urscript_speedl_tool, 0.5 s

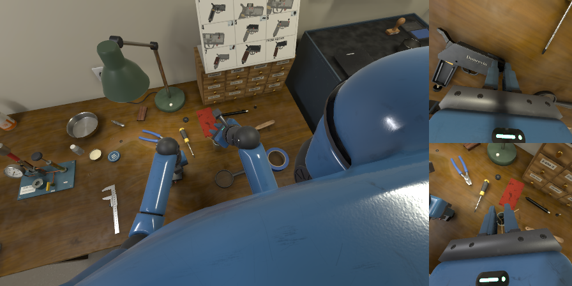R 3 667 400, -41 72 57, 60 -25 76, 19. L -159 833 293, 0 100 0, 91 0 42, 15. Base. Head -29 63. Camera 872, 0 89 46, 100 0 0

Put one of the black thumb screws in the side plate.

speedl(in_tool([0.000, 0.000, 0.000, 0.00, 0.00, 0.00]), a=5) # right
rq_move(203) # right
speedl(in_tool([0.000, 0.000, 0.000, 0.00, 0.00, 0.58]), a=5) # left
rq_move(188) # left
set_base([0.000, 0.000, 0.000])
set_head([0.00, 0.00])
